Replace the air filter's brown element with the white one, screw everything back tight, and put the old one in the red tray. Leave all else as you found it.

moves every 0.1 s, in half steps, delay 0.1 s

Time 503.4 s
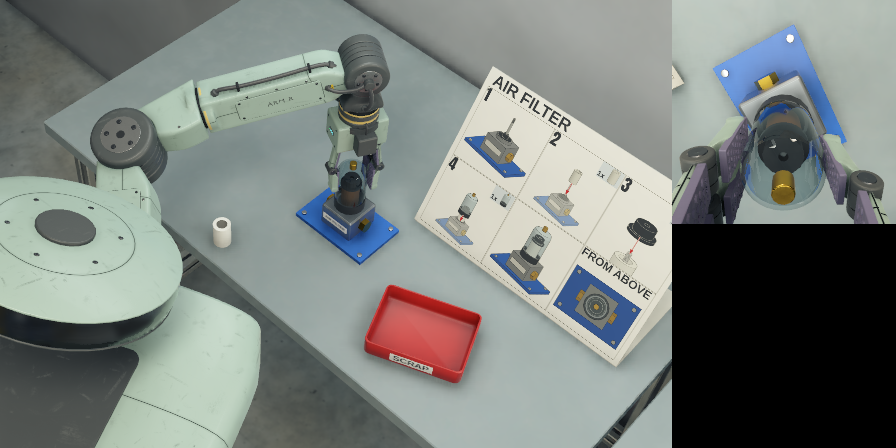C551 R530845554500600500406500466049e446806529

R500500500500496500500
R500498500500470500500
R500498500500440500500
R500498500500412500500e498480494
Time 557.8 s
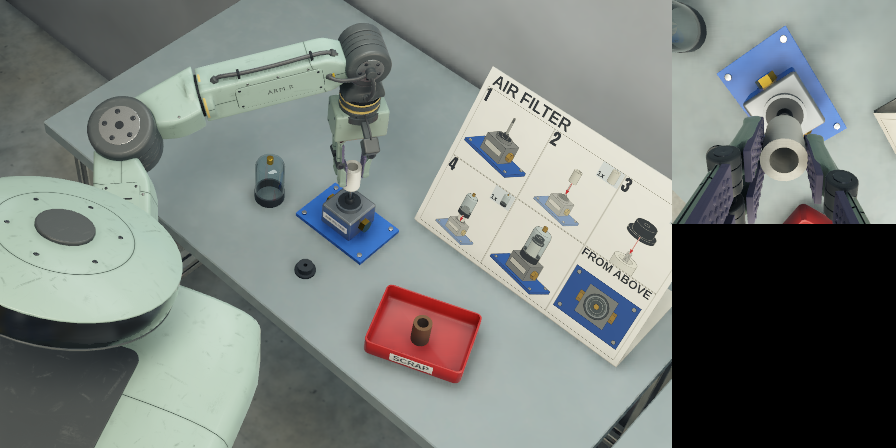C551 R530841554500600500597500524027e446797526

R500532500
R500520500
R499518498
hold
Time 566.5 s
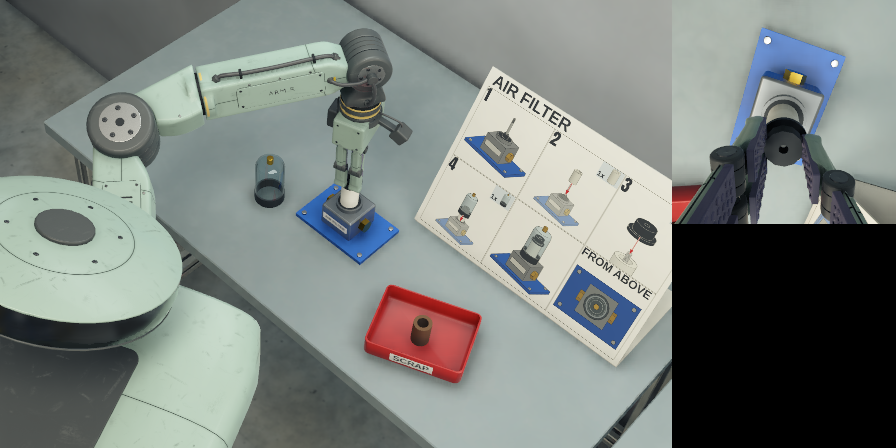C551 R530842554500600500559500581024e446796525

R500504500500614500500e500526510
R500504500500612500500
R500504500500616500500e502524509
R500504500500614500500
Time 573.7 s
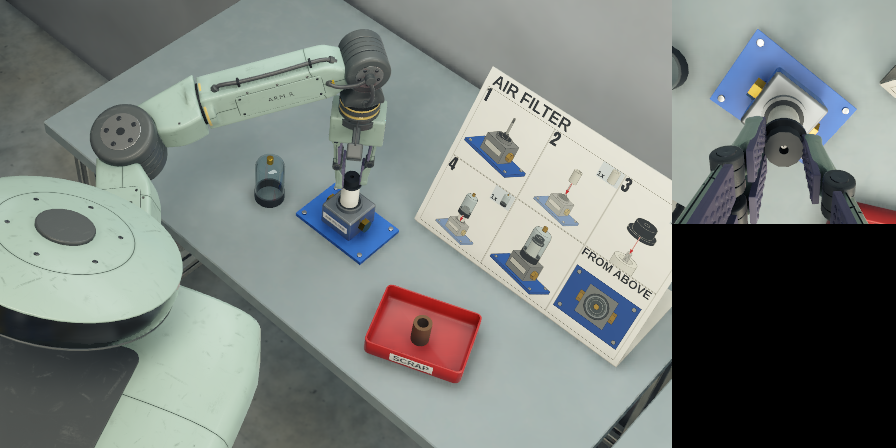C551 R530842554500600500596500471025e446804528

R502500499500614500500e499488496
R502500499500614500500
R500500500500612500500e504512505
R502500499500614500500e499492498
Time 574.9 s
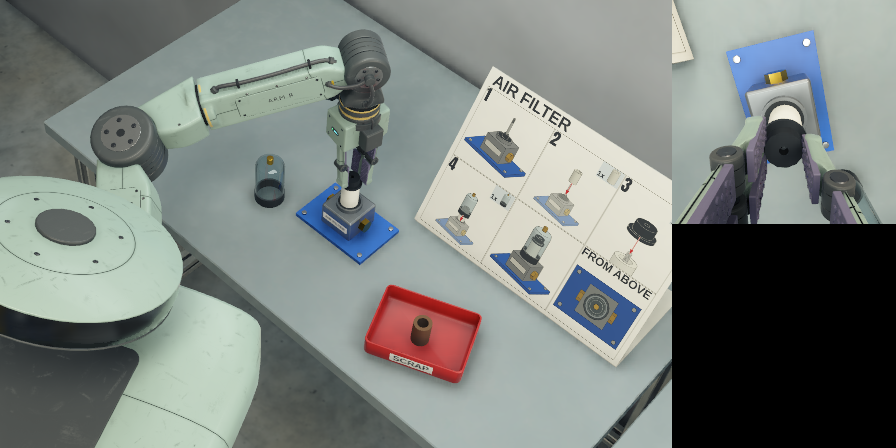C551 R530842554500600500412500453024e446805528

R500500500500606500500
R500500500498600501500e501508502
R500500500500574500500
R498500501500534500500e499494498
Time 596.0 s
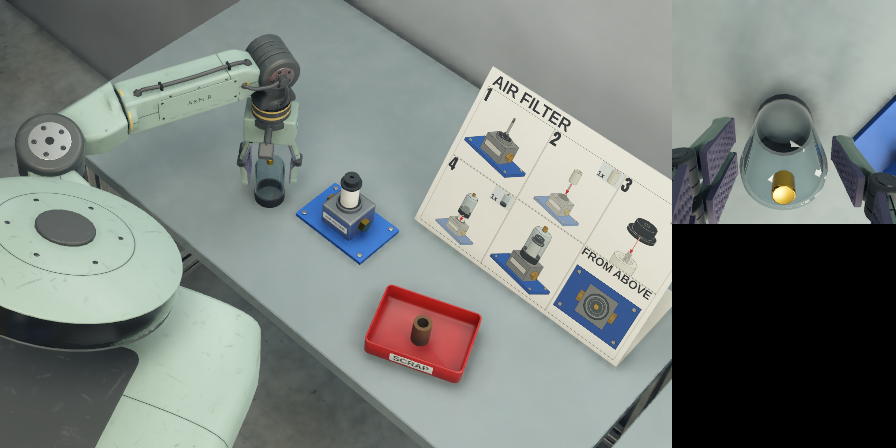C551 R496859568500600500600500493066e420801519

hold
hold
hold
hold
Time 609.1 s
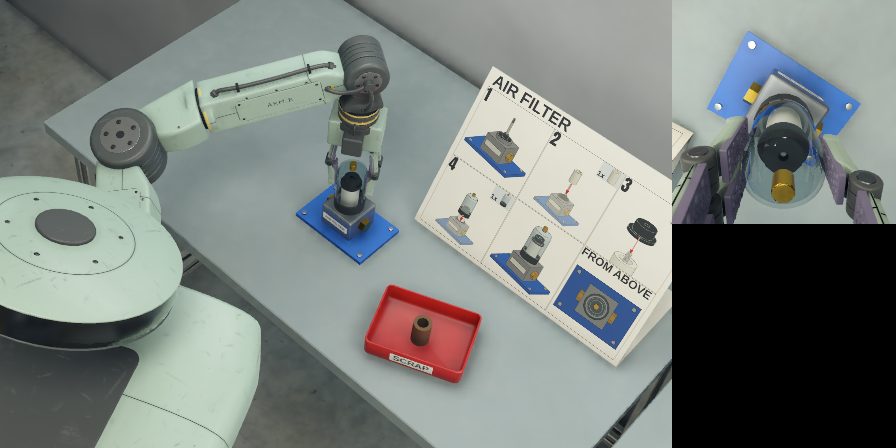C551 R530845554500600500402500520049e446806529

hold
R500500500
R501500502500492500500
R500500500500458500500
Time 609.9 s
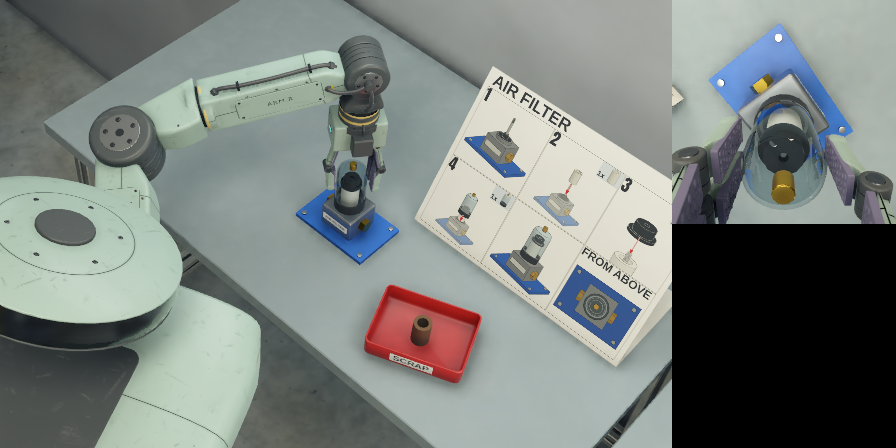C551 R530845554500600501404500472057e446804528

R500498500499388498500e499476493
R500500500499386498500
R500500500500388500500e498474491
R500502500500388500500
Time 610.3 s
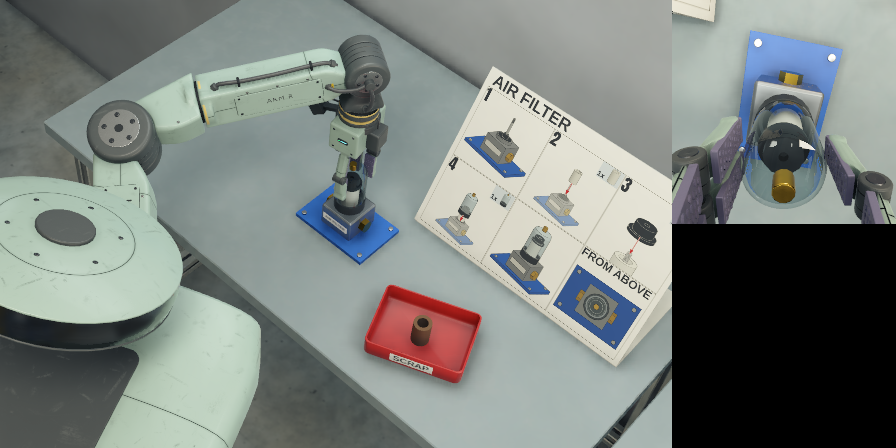C551 R530845554500600500465500406057e445798526

R502500499500386500500e499470488
R500500500500386500500e499492496
R500498500500390500500
R500500500500388500500
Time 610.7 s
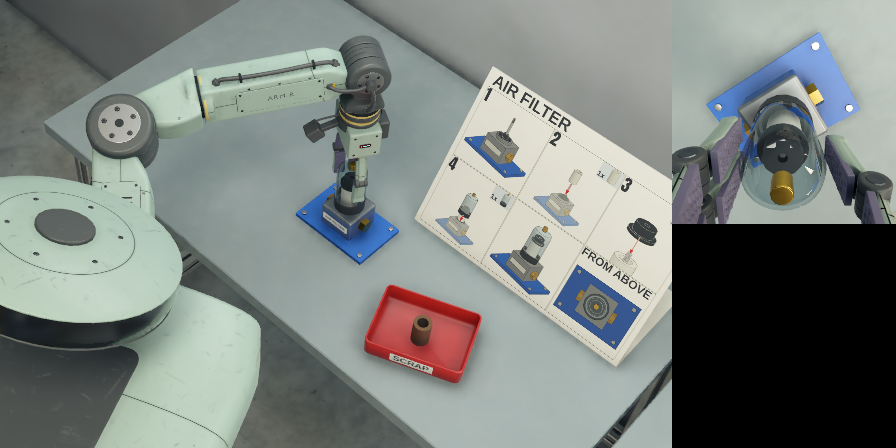C551 R530845554500600500536500407057e445795525

R500500500500388500500e498504501
R500500500500388500500
R501502502500390500500e498504501
R501500502500392500500e498504501
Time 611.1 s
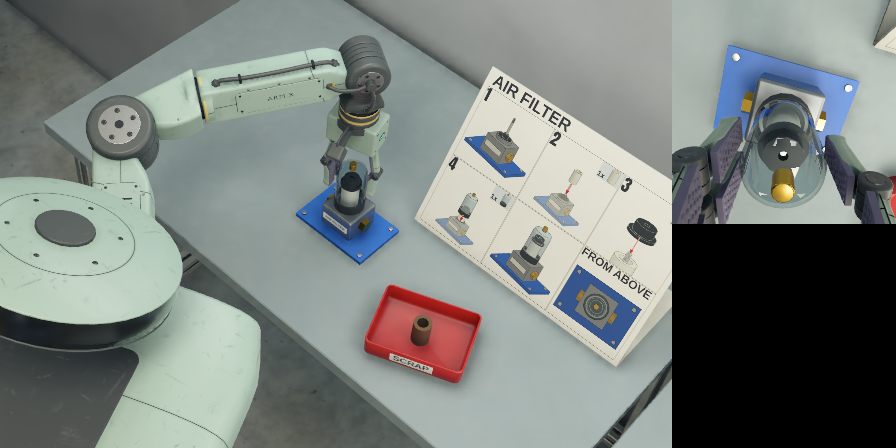C551 R530845554500600500593500462057e445795525

R500500500500402500500
R500500500500440500500
hold
hold
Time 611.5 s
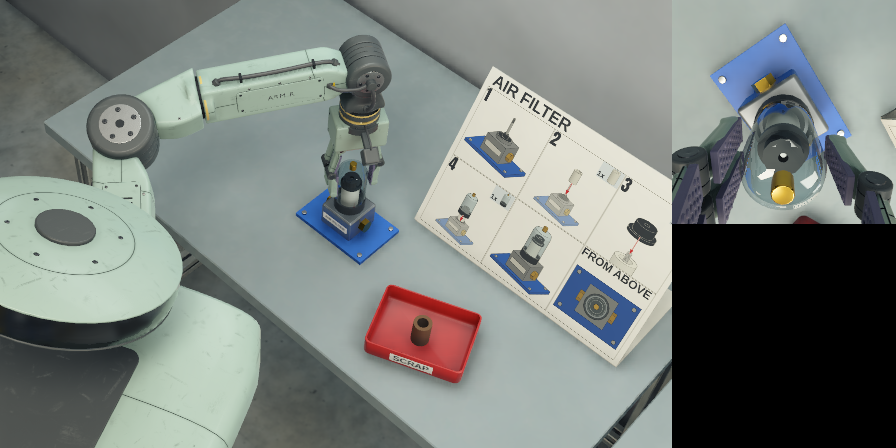C551 R530845554500600500596500527057e445795525

R500500500500500500500
hold
hold
R500500500500500500483
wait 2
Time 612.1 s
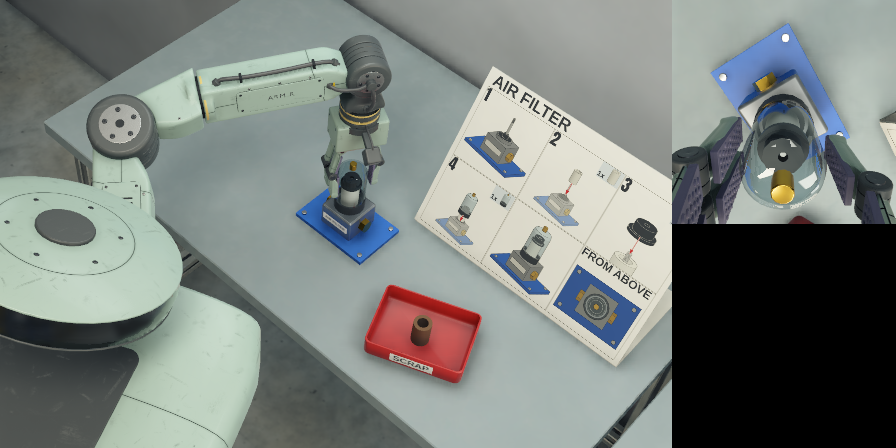C551 R530845554500600500596500528054e445795525

hold
hold
hold
R500500500500506500500
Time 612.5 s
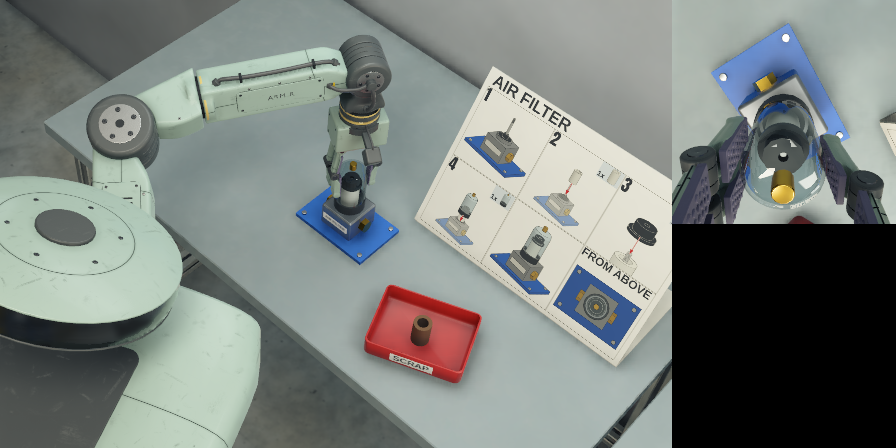C551 R530845554500600500596500528049e445795525

R500500500500532500500
R500500500500562500500e498512504
R500500500500586500500
R500500500500598500500e501520507
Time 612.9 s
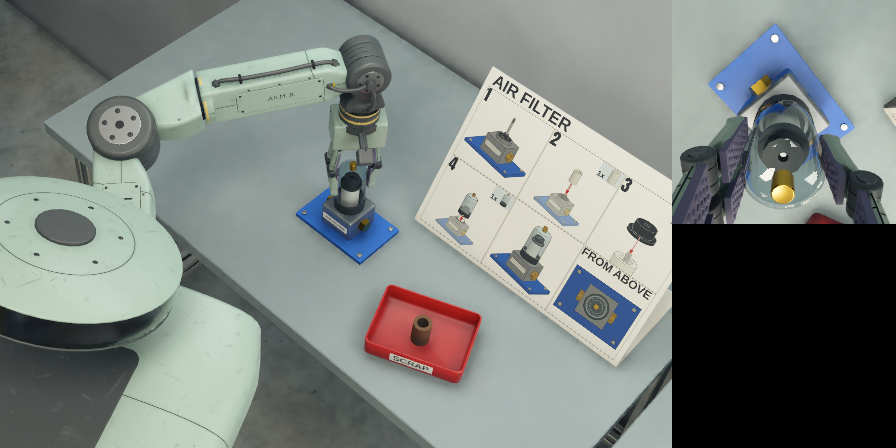C551 R530845554500600500600500506049e445797526

R500500500500600500500
R500500500500604500500e501522507
R500500500500604500500
R500500500500602500500e502518506
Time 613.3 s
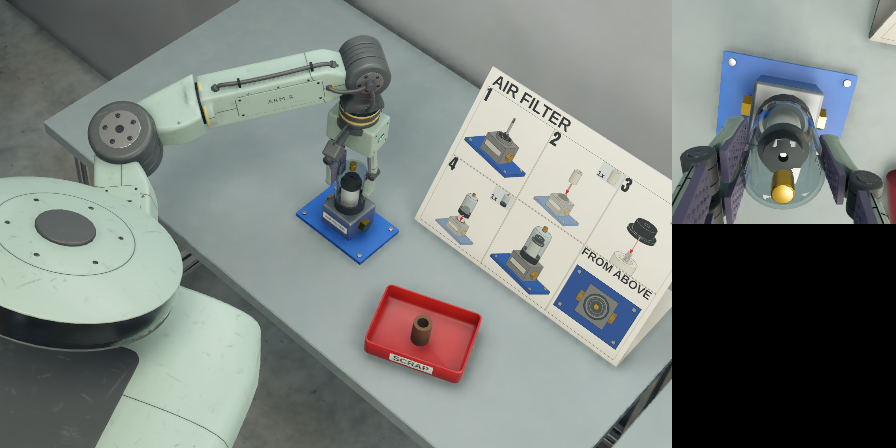C551 R530845554500600500578500438049e445801527

R500500500500602500500
R500500500500602500500e501514504
R500500500500602500500
R500500500500604500500e499494498
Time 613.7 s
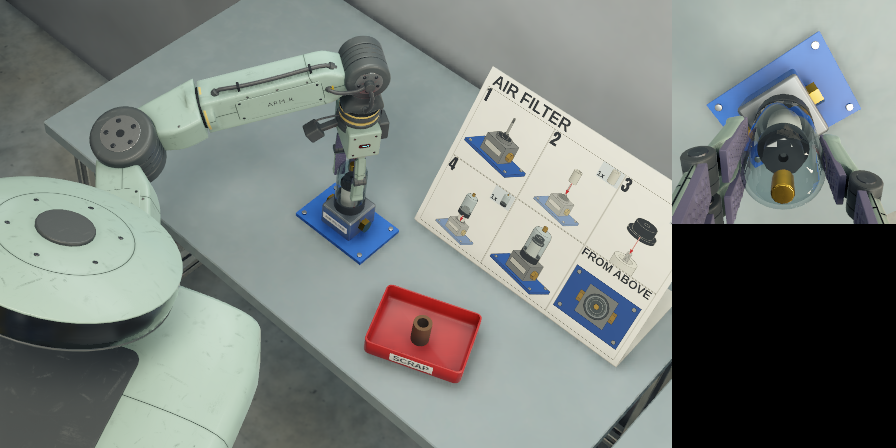C551 R530845554500600500516500401049e446805528

R500500500500604500500e498488497
R500500500500604500500
R500500500498604501500e502512503
R500500500498604501500e499488496
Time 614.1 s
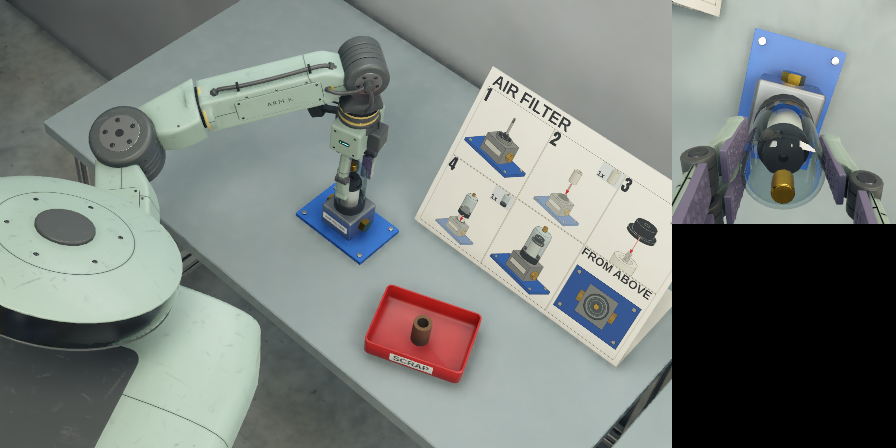C551 R530845554500600500444500417049e446806529

R500500500498604501500e499488496
R500500500498602501500
R500500500498604501500e502512503
R500500500500600500500e503496500
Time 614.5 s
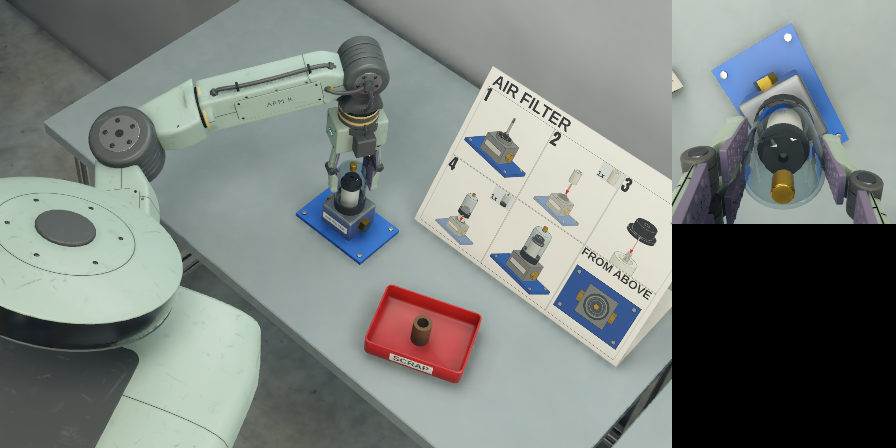C551 R530845554500600500402500478049e446806529

R500500500500590500500e500488497
R500500500500580500500e502494499
R499500498501562502500
R499500498501552502500
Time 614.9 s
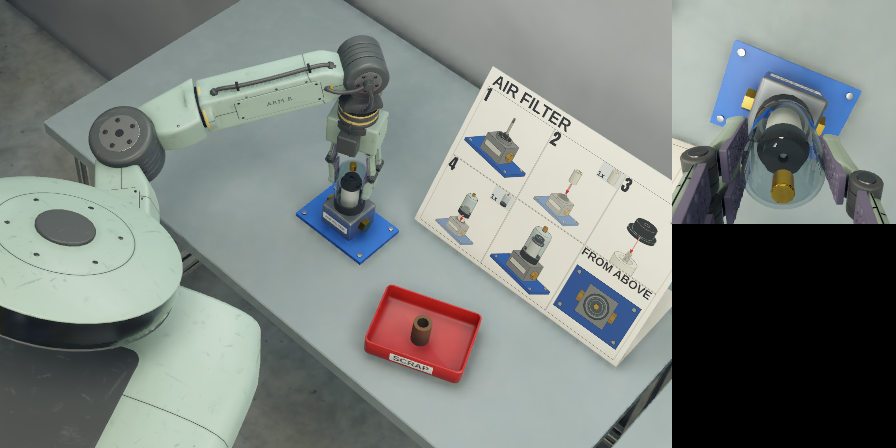C551 R530845554500600500410500543049e445805528

R499500498500542500500
R500500500500534500500e504502502
R500500500500522500500
hold
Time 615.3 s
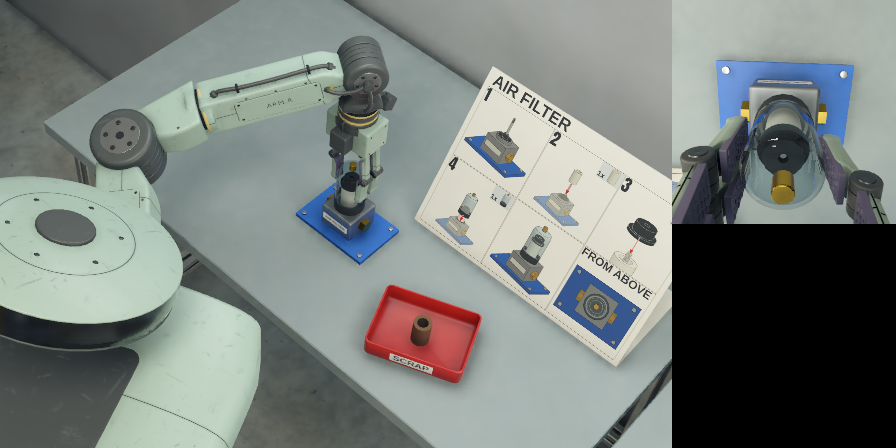C551 R530845554500600500426500568049e446807529

hold
R499500498500514500500
R500500500500524500500
R500500500500520500500
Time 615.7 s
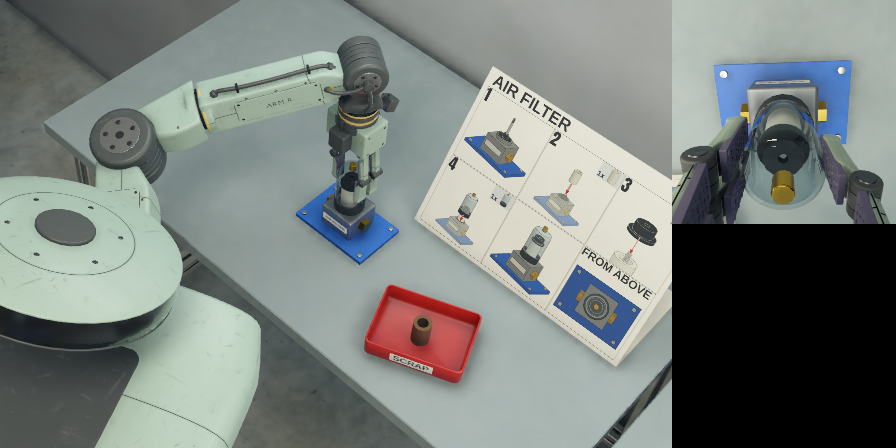C551 R530845554501600500431500572049e446807529

hold
hold
R499500498500502503526
hold
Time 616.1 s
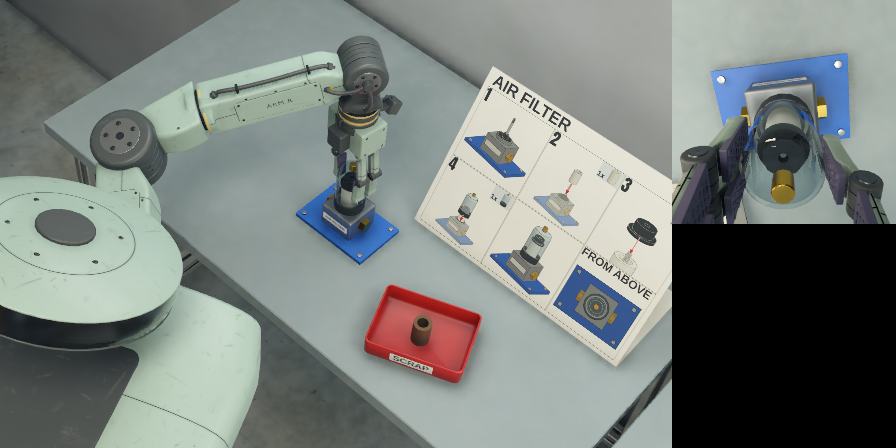C551 R530845554501600500437500577049e446807529

hold
R500500500500502500500
hold
hold
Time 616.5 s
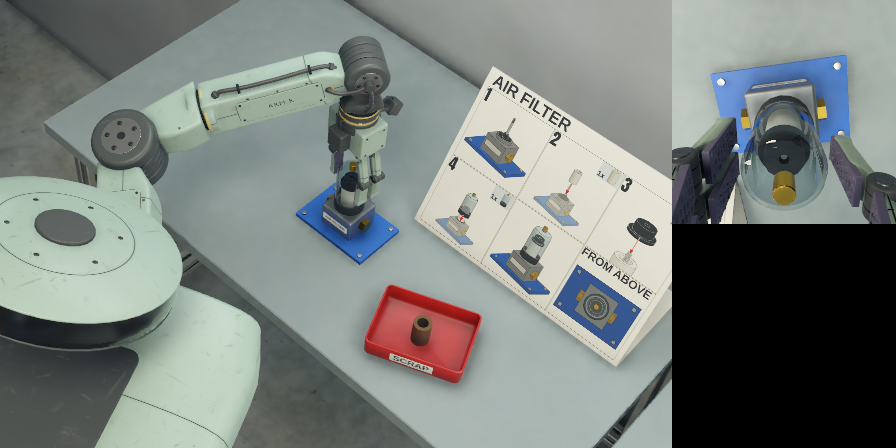C551 R530845554500600500437500578069e446807529

R498496501
R498482501
R500460500e505476494
R500432497e510462490
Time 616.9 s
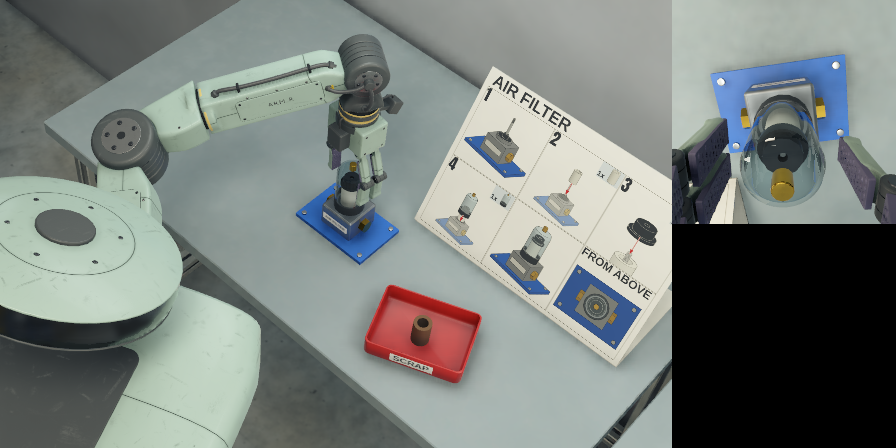C551 R530844554500600500437500578075e446807529

R497412492e510456487
R484412477e498456484
R471426456e479462483
R458446436e457472483
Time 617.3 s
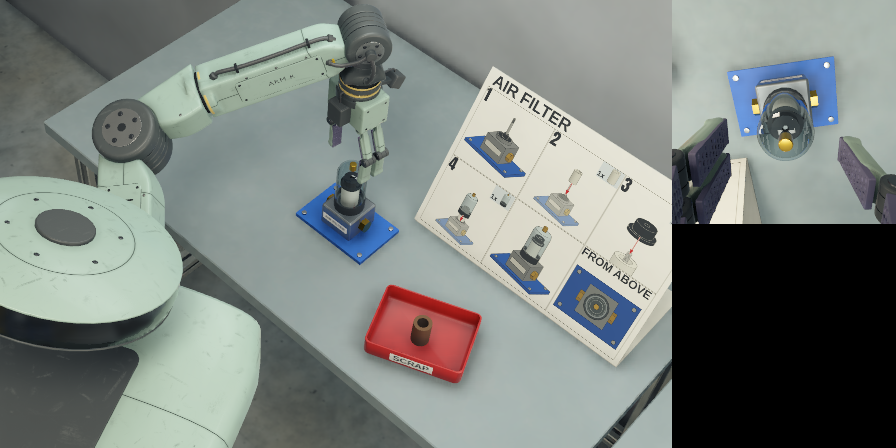C551 R528828552500600500438500578075e447798526

R450464422e444482483
R448484424e442492484
R453494430e448496485
R466498446
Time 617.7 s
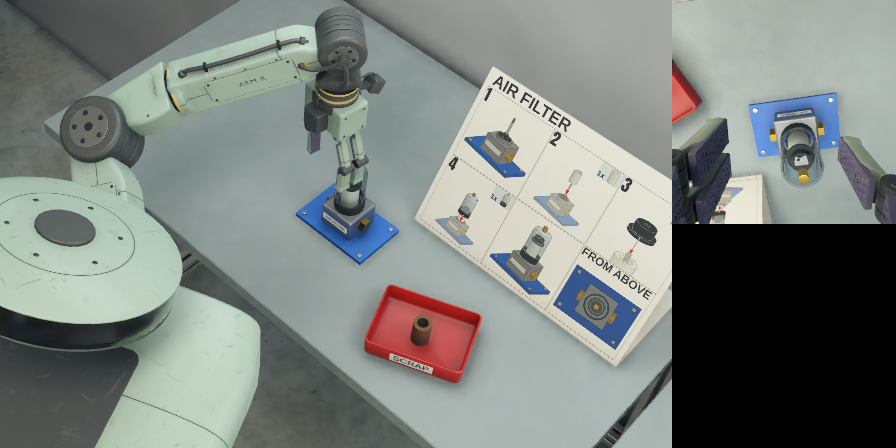C551 R518819535500600501438499578075e434793522

R477500464
R489502483
hold
hold
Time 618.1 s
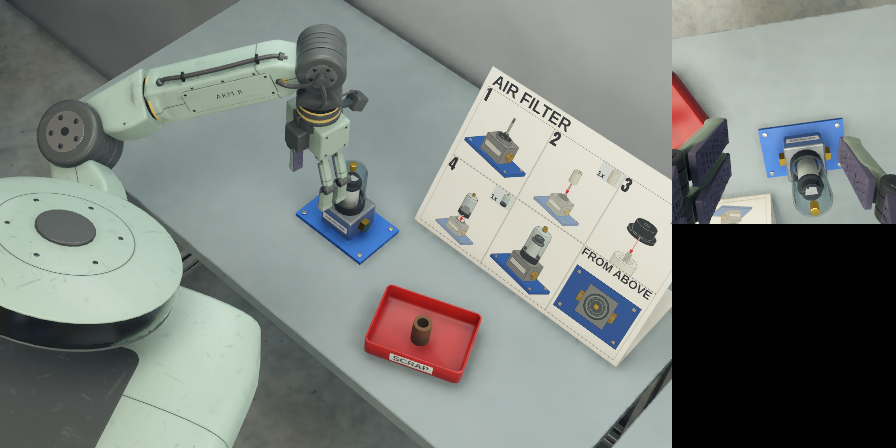C551 R513819529500600501437499578075e431794521

hold
hold
hold
hold
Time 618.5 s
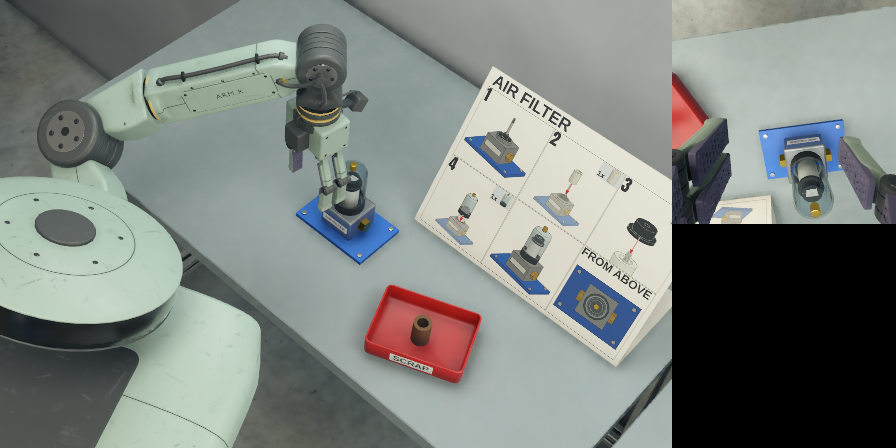C551 R513819529500600500437500578075e431794521

hold
hold
hold
hold
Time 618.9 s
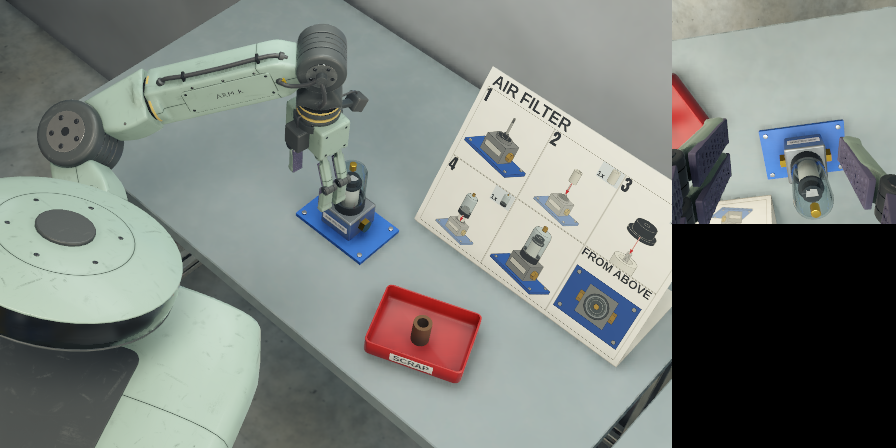C551 R513819529500600500437500578075e431794521

hold
hold
hold
hold
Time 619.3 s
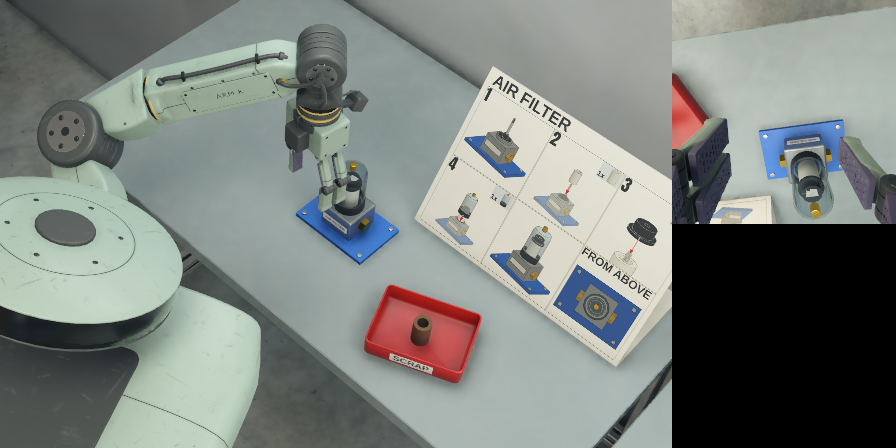C551 R513819529500600500437500578075e431794521

done
